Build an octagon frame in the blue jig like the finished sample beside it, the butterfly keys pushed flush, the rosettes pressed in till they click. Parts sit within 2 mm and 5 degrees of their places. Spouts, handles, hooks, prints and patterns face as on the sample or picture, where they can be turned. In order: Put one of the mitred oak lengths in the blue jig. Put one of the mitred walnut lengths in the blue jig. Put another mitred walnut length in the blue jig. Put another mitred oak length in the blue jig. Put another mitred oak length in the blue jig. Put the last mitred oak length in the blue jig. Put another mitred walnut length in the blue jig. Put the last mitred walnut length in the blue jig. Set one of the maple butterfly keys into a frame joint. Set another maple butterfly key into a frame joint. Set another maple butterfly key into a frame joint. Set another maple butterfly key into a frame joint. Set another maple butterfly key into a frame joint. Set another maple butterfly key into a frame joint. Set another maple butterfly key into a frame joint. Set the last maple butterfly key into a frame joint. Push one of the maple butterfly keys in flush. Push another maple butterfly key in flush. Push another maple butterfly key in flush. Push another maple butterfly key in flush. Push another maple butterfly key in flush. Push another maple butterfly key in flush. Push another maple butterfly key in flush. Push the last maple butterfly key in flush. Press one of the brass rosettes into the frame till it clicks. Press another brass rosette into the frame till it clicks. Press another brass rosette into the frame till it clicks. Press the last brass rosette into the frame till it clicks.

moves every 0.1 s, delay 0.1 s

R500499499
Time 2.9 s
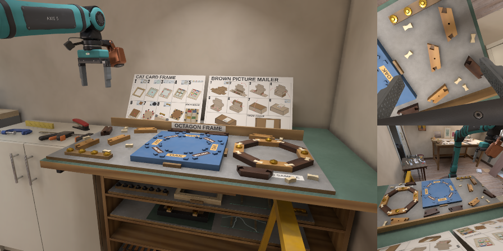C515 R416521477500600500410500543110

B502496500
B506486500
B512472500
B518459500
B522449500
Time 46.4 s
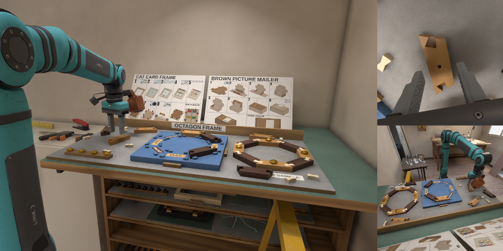C515 R430570487500600500415500553047

hold
R500505499500501500500
R500512499
R500517499
R500517498
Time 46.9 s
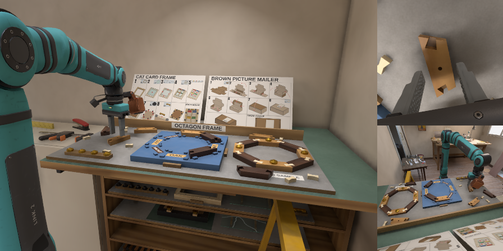C515 R430573487500600500416500553047

R500514498
R500509499
R500505499
hold
hold
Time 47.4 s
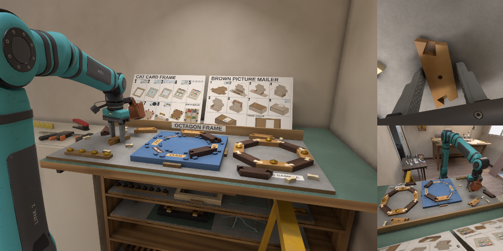C515 R430578487500600500416500553047

hold
R501499499500500500460
R501499499500500500460
R500499499500500500463
R500499499
R500497499
R500493499
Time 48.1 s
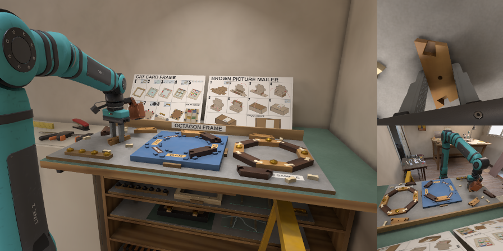C515 R430578487500600500416500553035

R504485498
R510474496
R522466491500498500500
R537462486500497500500
R550468482500495500500
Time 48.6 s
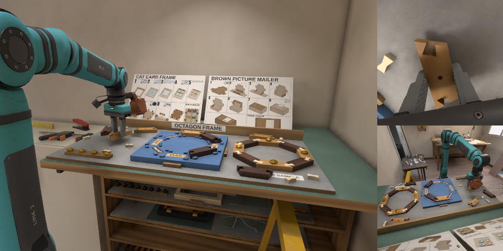C515 R433571486500600500415500553035

R559477480500495499500
R562488479499494499500
R562494478499494498500
R562497478499494498500
R562499478500494498500
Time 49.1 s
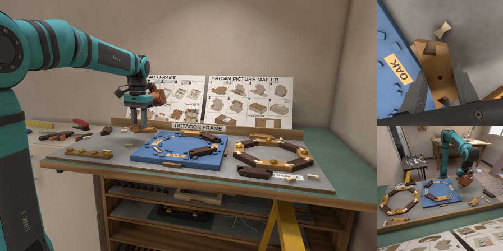C515 R458562478500600499411501546035

R563499478500494498500
R563499478500494498500
R563499478499494498500
R562499479499494498500
R562500479499494498500
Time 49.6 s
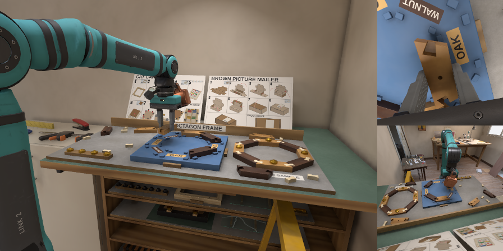C515 R486561469502600499407502538035

R563500479500494498500
R563501478500494498500
R562503478500494499500
R557508480499495499500
R551512483499496499500
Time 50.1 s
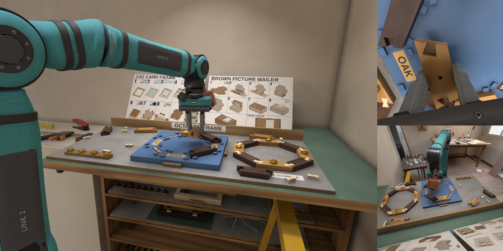C515 R513562461504600500404504529035

R537512488499497498500
R522509492
R509505496500499499500
hold
hold
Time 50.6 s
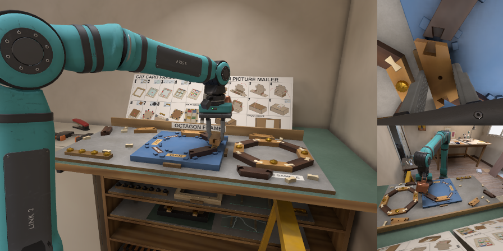C515 R529567456505600499403505525035

hold
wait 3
R498499500
R497499500
hold
R498498500
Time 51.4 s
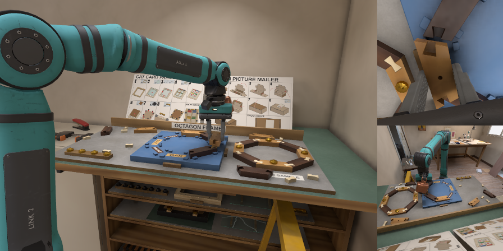C515 R529567456505600499403505525035

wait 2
R500502499
R500505499
R499508499
R497508500
R496507500
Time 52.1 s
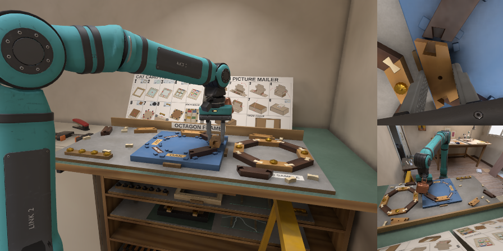C515 R529569456505600499403505525035

R496505500
R496503500
R496501501
R497501500500499501500
R498502500501499503500
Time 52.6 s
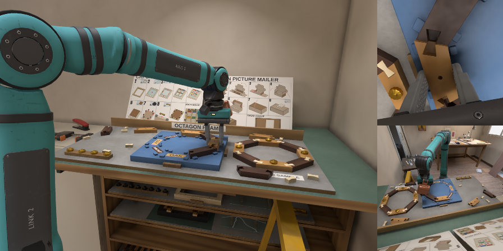C515 R528571456505600499403505525035

R499504499501500504500
R500503500501500504500
R500502499
hold
R499500499
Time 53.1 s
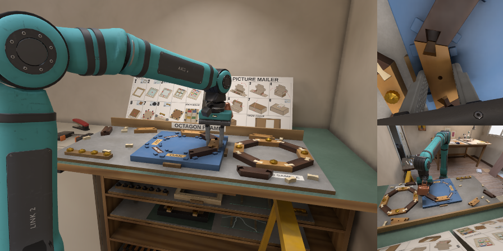C515 R528573457500600500403500524035

hold
R499500500500500500500
R499500500500500500510
R499500500500500500509
hold
hold
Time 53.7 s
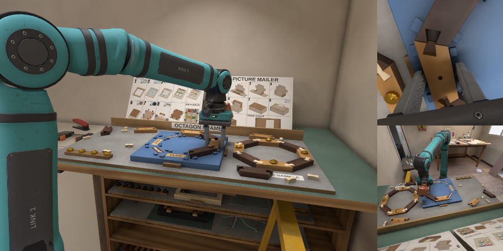C515 R528573457500600500403500524045

R499498499
R499495499
R500490500
R502480502
R507472505500501500500
R520472514500503500500
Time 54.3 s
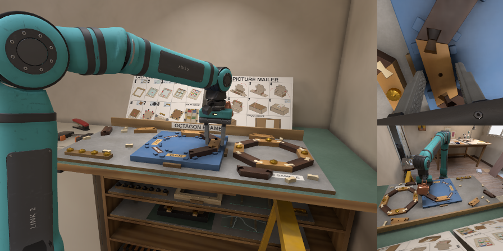C515 R528570457500600500403500524044

R534478522500504500540
R546488531500505500540
R552495535500505500540
R554498536500506500540
R555499536500506500524
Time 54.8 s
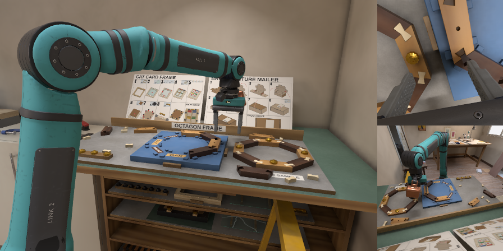C515 R543562467500600500404500530084

R555499536500506500500
R554500537500506499500
R554502537501506499500
R553504536501506499500
R548508532501505500500
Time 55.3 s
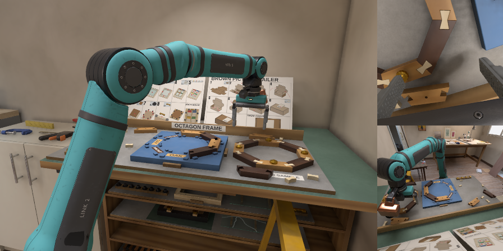C515 R567562484500600500408500538108

R540511527500504500500
R526510518500503499500
R513506509
hold
R499499500
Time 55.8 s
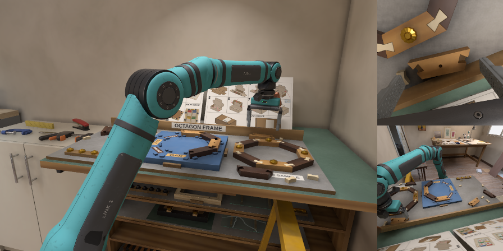C515 R583567496500600500410500544108

hold
hold
R499505500
R499510500500499500500
R499516500
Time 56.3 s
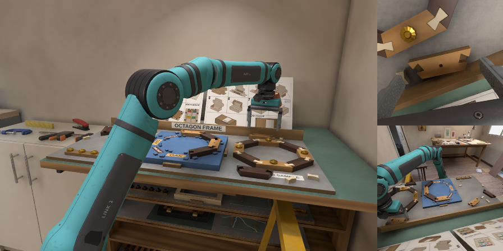C515 R584568496500600500410500544108

R499517500
R499517500500499500500
R499514500
R498511500
R498507499
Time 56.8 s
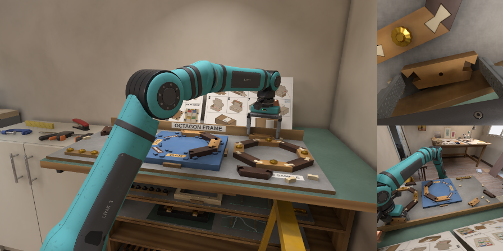C515 R584576496500600500409500543108

hold
R499500499
R499499500
R499499500500500500460
R499499500500500500460
R499498499500500500460
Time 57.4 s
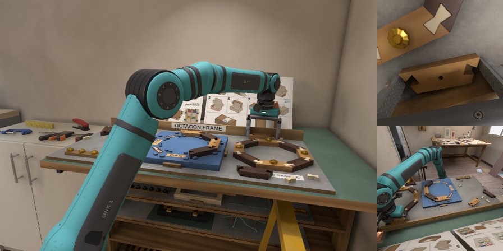C515 R584577496500600500409500542105

R499498499500500500460
R499498499500500500490
R498498500500500500490
R498496500500500500490
R498493500
R499484500
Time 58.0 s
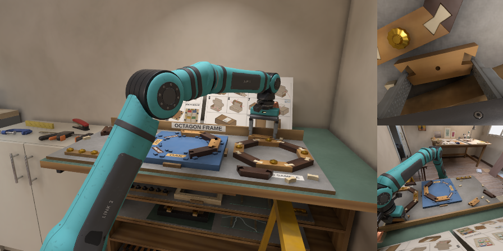C515 R584577496500600500409500543087

R499473499
R497465499500501500500
R493462498500502500500
R482468496500506500500
R468478493499511500500
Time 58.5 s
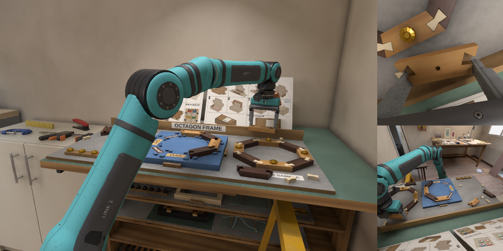C515 R583565496500600500410500544087

R453488489499516500500
R443493487499520501500
R438496485499522501500
R436498485499523501500
R436499485498523501500
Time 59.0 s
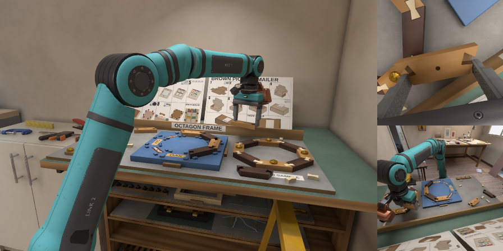C515 R561561490499600499425500567087

R436498486499523502500
R436498486499522502500
R436498486499522502500
R436498485499522502500
R436498486499523502500
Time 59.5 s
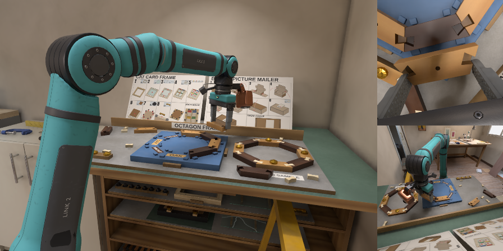C515 R533561483496600498453500588087

R436498486499523502500
R436498486499523502500
R436498486500522502500
R437499485500522502500
R437502486500522502500
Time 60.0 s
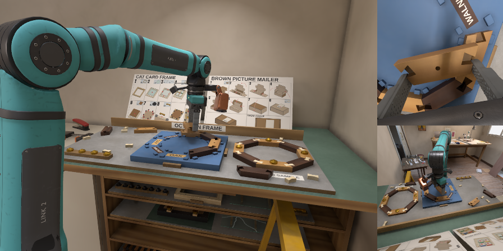C515 R505561477493600499487500599087

R437506486500523502500
R441511487500521502500
R448516488500519502500
R461516491500514502500
R477512495
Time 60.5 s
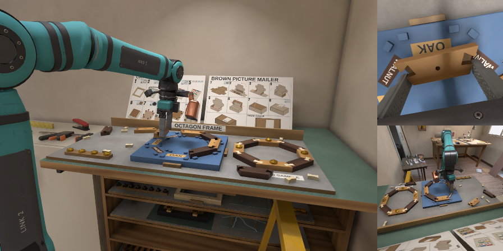C515 R479566471491600502519500598087

R489506498500504501500
hold
R499499499
hold
hold
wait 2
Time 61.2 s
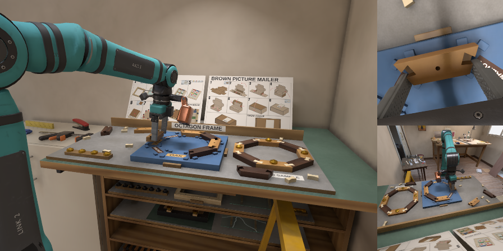C515 R475568470490599502525501597087

hold
R500499499
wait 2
R501501498501500500500
R502504498
R502505498
R501504499
R501502499
hold
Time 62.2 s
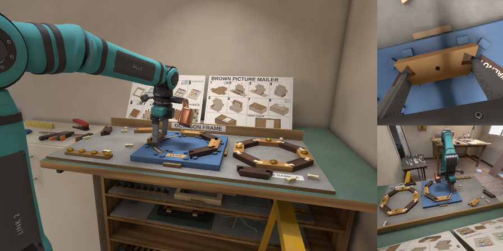C515 R476570469490599503525500597087

R501500498
R501499498
R501500499499500498500
R501501499498500495500
R500502499498500492500
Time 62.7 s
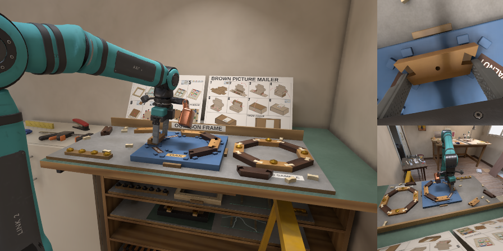C515 R476571469490599503525500597087

R500502499498500492500
R499502499499500494500
hold
hold
hold
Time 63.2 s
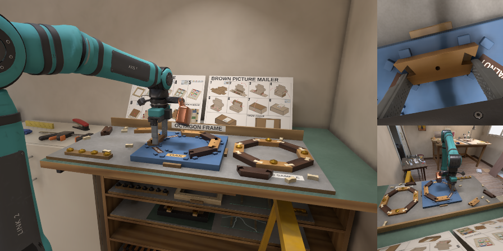C515 R476572469500600500525500597087

R500500499500500500510
R500500499500500500509
hold
hold
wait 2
R499497499
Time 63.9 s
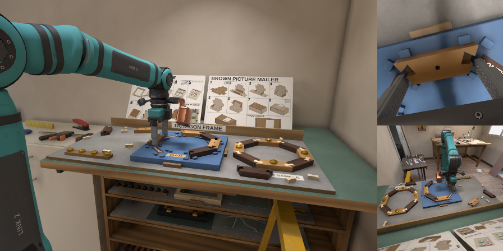C515 R477572469499600500525500597096

R499493499
R499487501
R498479504500499500500
R493478514500497500500
R487482528500494500500
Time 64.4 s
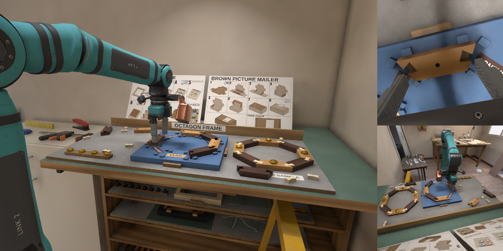C515 R476569470499600500525500597096

R481490543500491500460
R477495553500489500460
R475498558500488500460
R474499559501488500480
R474499559501488500500
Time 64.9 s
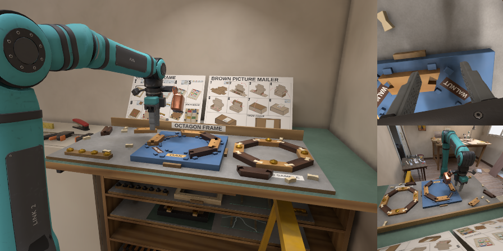C515 R468564488500600499512501599049

R474499559501488500500
R475501556500488500500
R477505552501489500500
R482510541501491500500
R488513527
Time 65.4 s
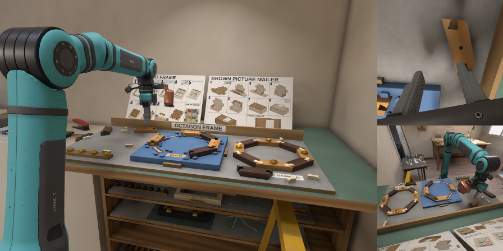C515 R456565514501600499493501600047

R495513513501497501500
R498510504
hold
R500501499500500500500
hold
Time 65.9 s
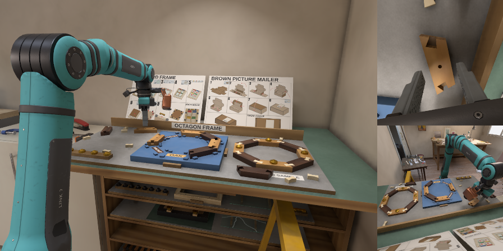C515 R453570521500600500488500599047

hold
R500505499
R501512498
R501517498
R501517498
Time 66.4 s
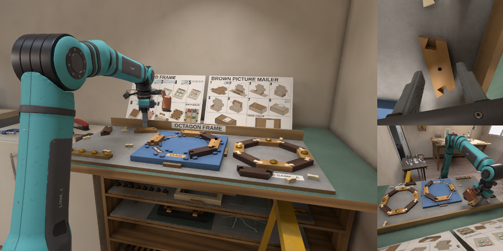C515 R453573521500600500488500599047

R500513499
R500509499
R500504499
hold
R500499499
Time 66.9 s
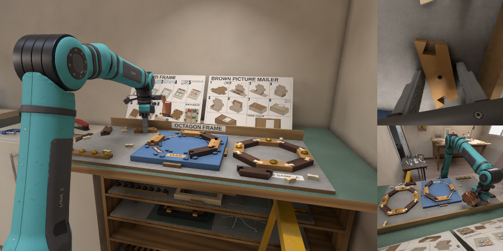C515 R453578521500600500488500599047

R500499499500500500460
R500499499500500500460
R500499499500500500463
hold
R500497499
R500493499
R500484498
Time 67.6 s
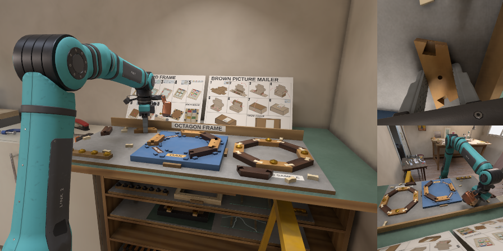C515 R453578521500600500488500599035

R500473498
R502465495
R505462489500501500500
R511468477500503500500
R517477461500505500500
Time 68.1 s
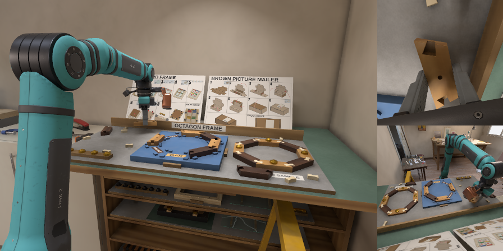C515 R454568520500600500488500599035

R523488448499506500500
R526494440499507500500
R527498438498507500500
R527499438498508500500
R527499438498508499500
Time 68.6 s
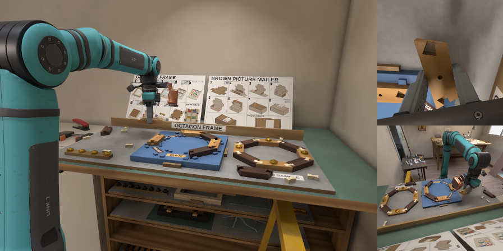C515 R463562499500600499497501600035

R527498438499508499500
R527498438499507499500
R527498437499507500500
R527499438498507500500
R527499438498507500500
